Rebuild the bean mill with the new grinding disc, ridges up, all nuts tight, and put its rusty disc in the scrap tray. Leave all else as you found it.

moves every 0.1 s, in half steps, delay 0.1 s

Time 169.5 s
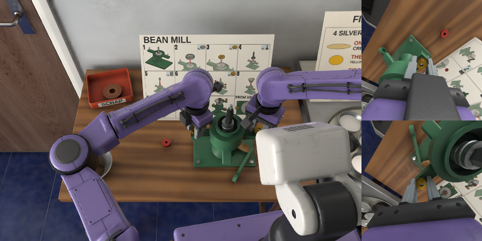C557 R551714380499600500431500572027e618624344 L504714381499600500462500592027e433668337

hold
hold
hold
R500500498498450498510 L500500500498450500510e498486498
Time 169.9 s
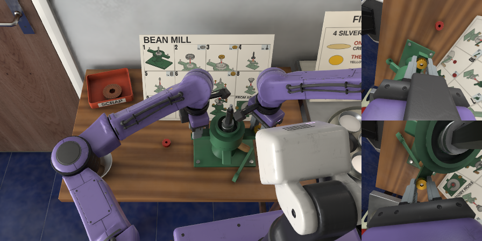C557 R551714380499600500442500582027e617623343 L504714381499600500475500597027e433669337

R500500498498400500507 L498500500500400500507
R500500500498362500500e537556532 L500500500500362500500e499456494
R500500502500350502500 L500500500500352500500
R500500500500348502500e534560530 L502500500500350500500e503452492
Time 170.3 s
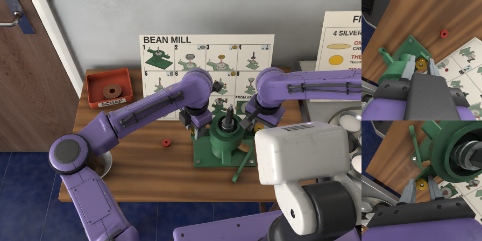C557 R551714380500600499408501539034e623630347 L504714381499600500428500569034e433663336

R500500500500348502500 L500500500500348500500
R500500500500348500500e527556522 L500498500500348500500e507450491
R500500500500348502500 L500498500500348500500
R500500500500348502500e519554519 L500498498500348502500e512448490
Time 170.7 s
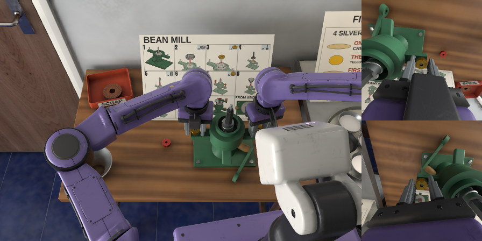C557 R551714380500600499412500452034e627639351 L504714381500600499401500487034e434654335

R500500500500348502500 L500500500500348502500
R500500500500348502500e516552517 L500500500500348502500e518448489
R500500500500348502500 L500500500502348500500
R500500500500348502500e512550514 L498500500502348502500e521446485
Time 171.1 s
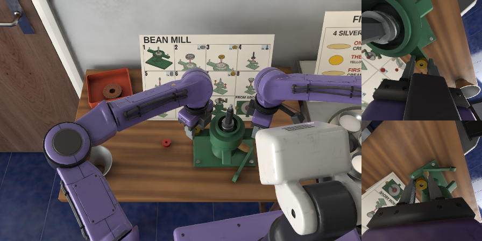C557 R551714380500600499483499401034e630648354 L504714381500600499448499415034e437644333

R500500500500348502500 L500498498500348500500
R500500500500348502500e506548511 L500498500500348500500e529446484
R500502500502348502500 L500498500500348500500
R500502500502348502500e505548509 L500500500500348502500e539446482
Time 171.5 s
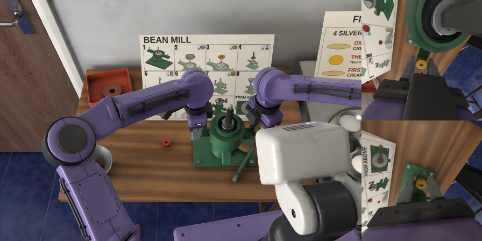C557 R551714380500600498567499425034e631656356 L504714381500600500534500406034e442635330

R500500500500348502500 L500500500500348502500
R500500500500348502500e501544508 L500500500500348500500e546448479
R500500500500348502500 L500498500500348500500
R500500500500348502500e501546506 L500498500500348500500e554450476
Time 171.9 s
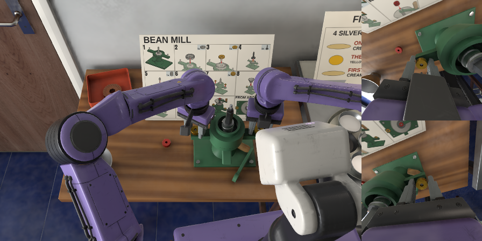C557 R551714380500600499600500506034e632663357 L504714381500600499595500469034e450625326

R500500500500348502500 L500498500500348502500
R500500500500348502500e497548506 L500500500502348502500e565458476
R500500500500364502466 L498500500502364502466
R500500500500448500500 L498500500502448500500
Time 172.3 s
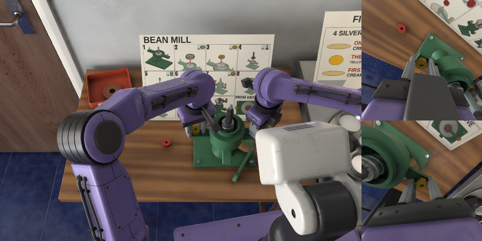C557 R551714380500600499558501581034e631670358 L504714381499600499584501555034e461618322

R500500500500544500500e502490498 L500498500500544498500
R500500500500616498500 L500500500500616498500e442534521
R500500500500644498500 L500500500498644498500
R500500500500652498500 L500500500500652498500
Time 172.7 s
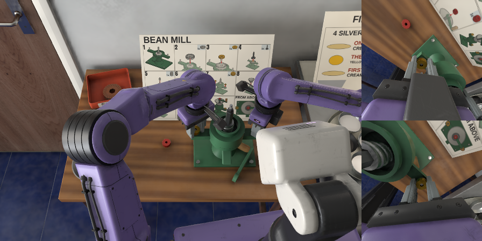C557 R551714380500600499574501567027e632667358 L504714381499600500593501536027e455621324

R500500500500652498500e501454494 L500500500498652498500e437554525
R500502500501654496500 L498500500498652498500
R500500500501652496500e497458493 L498500500498652498500e444560523
R500500500501652496500 L498500500498652498500
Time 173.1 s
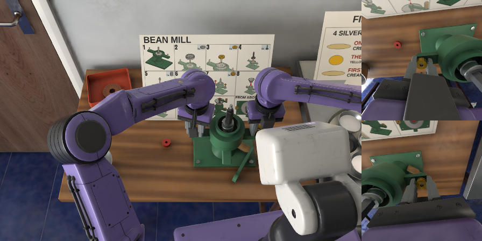C557 R551714380500600499599500484027e632659356 L504714381499600500586500449027e446630328

R500500498501652496500e495458493 L498500500498652498500e456560519
R500500498499652496500 L498500500498652498500
R500500498499652496500e491456491 L498500500498652498500e465560517
R500500498498652498500 L498500500498652500500
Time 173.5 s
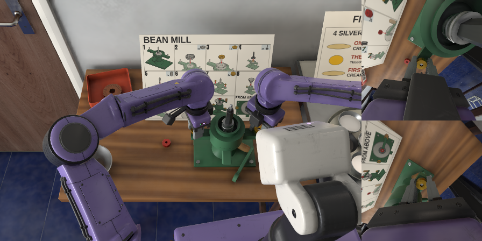C557 R551714380500600500549500413027e631652355 L504714381500600500514500401027e439639331

R500500498498654498500e487454490 L498500500498652500500e473560514
R500500498498654498500 L498500500498652500500
R500500498498652498500e484454487 L498500500498652500500e480560513
R500500498498652498500 L498500500498652500500
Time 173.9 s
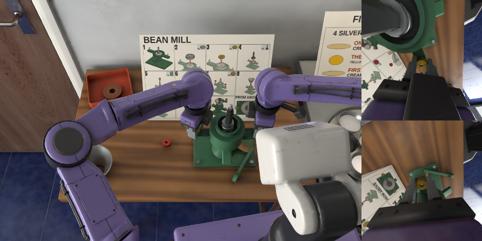C557 R551714380500600500462500407027e629644353 L504714381499600500431499427027e435649334

R500500498498652498500e480452485 L498500500498652500500
R500500498498652498500 L498500500498652498500e490556511
R500500498498652498500 L498500500498652498500
R500500498498652498500e469446477 L498500500498652498500e494556509
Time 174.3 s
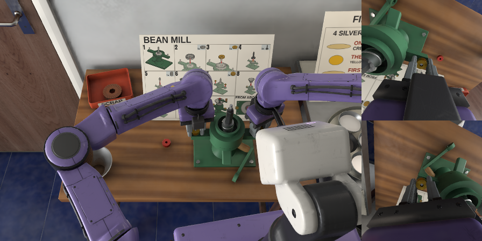C557 R551714380500600499404500471027e625635350 L504714381500600499400500508027e433658336

R500502498500652498500 L498500500500652498500
R500502498500652498500e462444474 L498500500500652498500e499556508
R500500498501644496500 L498500500500644498500
R500500498500604498500e469464481 L498500500500604498500
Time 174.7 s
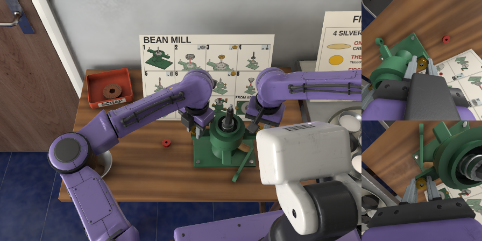C557 R551714380499600499418500557027e620625345 L504714381499600500444500583027e433667337

hold
R500500498498518498500 L498500500498518500500
hold
hold
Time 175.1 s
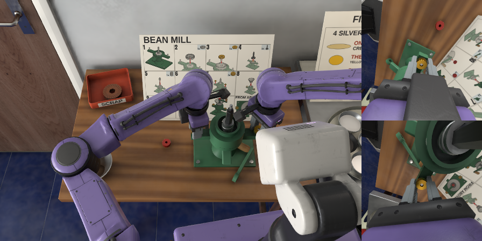C557 R551714380499600500442500582027e618623343 L504714381500600500476500597027e433670337

hold
L500500500500500500500
hold
hold
hold
L500500500500500500500
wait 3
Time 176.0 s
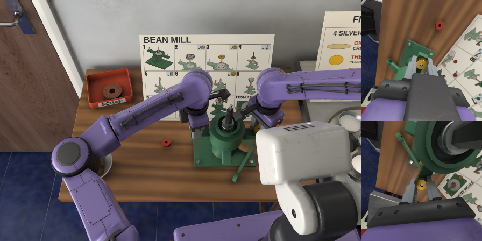C557 R551714380500600499442500582027e618623343 L504714381500600500477500597027e433670337

R500500498498450498510 L500500500498448500510
R500500498498400498507e525538524 L498500500500398502507e501462496
R500500500498360500500 L500500500500358502500
R502500502498350500500e538560530 L502500500500350500500e501448494
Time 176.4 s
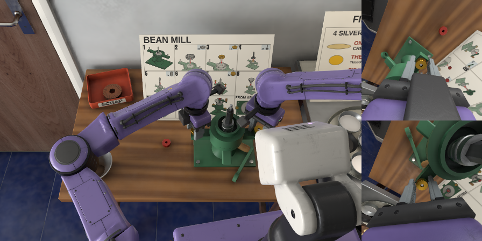C557 R551714380501600499413501548034e621628346 L503714381499600500436500577034e433665337

R502500502500348502500 L502498500500348500500
R500500500500348502500e530558525 L500498498500348500500e504450490
R500500500500348502500 L500498498500348500500
R500500500498348502500e523554522 L500500500500348500500e509450491
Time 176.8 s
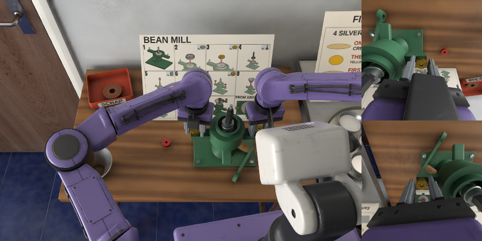C557 R551714380501600499412500452034e626638350 L504714381500600499401500487034e434656335

R500500500498348502500 L500500500500348500500
R500500500498348502500e515554519 L500500500500348502500e514448490
R500500500500348502500 L500498500500348502500
R500500500500348502500e512552514 L500498500500348502500e520448487
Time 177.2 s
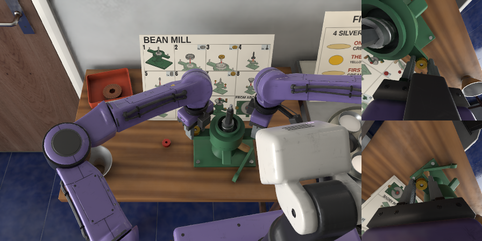C557 R551714380501600498472499404034e629646354 L504714381500600499439499421034e436647333

R500500500500348502500 L500498500502346502500
R500500500500348502500e508548511 L500500500500348500500e525448484
R500500500500348502500 L500500500500348500500
R500500500500348502500e506546511 L500500500500348500500e531448483
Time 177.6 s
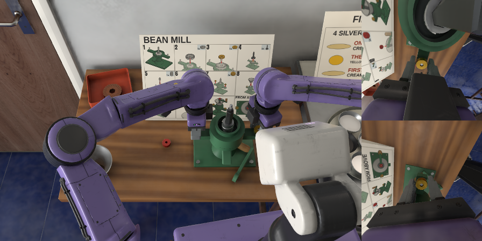C557 R551714380501600499558499419034e631654356 L504714381500600499524499403034e441637331

R500500500500348502500 L500498500500348502500
R500500500500348502500e502546511 L500498500500348502500e542446480
R500502500500348502500 L500498500500348502500
R500502500498348502500e501548508 L500500500502348500500e550448478
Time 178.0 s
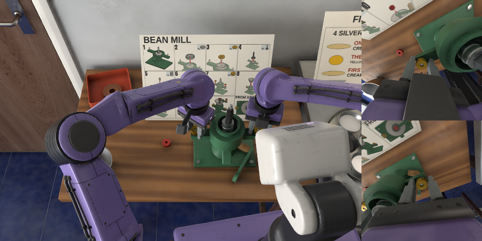C557 R551714380501600499600499495034e631662357 L504714381499600499591500458034e448628328

R500500500498348502500 L498500500502348500500
R500500500500348502500e497546506 L498500500502348500500e559454475
R500500500500348502500 L500498500500348500500
R500500498500364502466e495544505 L500498500500364500466
